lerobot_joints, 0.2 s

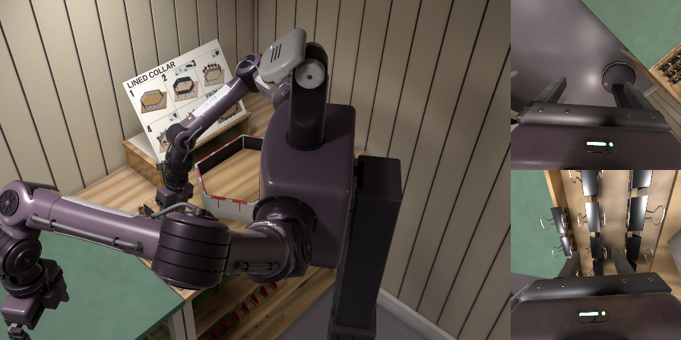R joints 72 58 -104 99 -47 -9 -19, 465 -227 89, 15 23 -96, -55 -79 -27, 60. L joints -20 139 19 93 -77 45 116, 472 394 467, 0 0 -100, 0 -100 0, 110. Torso joints 881. Base. Camera 13 855 1313, 13 -74 -67, -99 -17 0
{"right_j1.pos": 72.5, "right_j2.pos": 58.1, "right_j3.pos": -104.2, "right_j4.pos": 99.5, "right_j5.pos": -46.8, "right_j6.pos": -8.8, "right_j7.pos": -19.4, "right_grip.pos": 55, "left_j1.pos": -20.1, "left_j2.pos": 139.1, "left_j3.pos": 19.4, "left_j4.pos": 93.4, "left_j5.pos": -76.9, "left_j6.pos": 44.6, "left_j7.pos": 116.3, "left_grip.pos": 100, "t1.pos": 880.7, "forward.pos": 0.0, "left.pos": 0.0, "turn_left.pos": 0.0}

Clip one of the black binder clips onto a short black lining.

{"right_j1.pos": 71.1, "right_j2.pos": 57.0, "right_j3.pos": -104.5, "right_j4.pos": 98.2, "right_j5.pos": -45.1, "right_j6.pos": -9.4, "right_j7.pos": -20.0, "right_grip.pos": 21, "left_j1.pos": -19.9, "left_j2.pos": 139.0, "left_j3.pos": 19.4, "left_j4.pos": 93.5, "left_j5.pos": -76.9, "left_j6.pos": 44.5, "left_j7.pos": 116.3, "left_grip.pos": 100, "t1.pos": 880.7, "forward.pos": 0.0, "left.pos": 0.1, "turn_left.pos": 0.0}
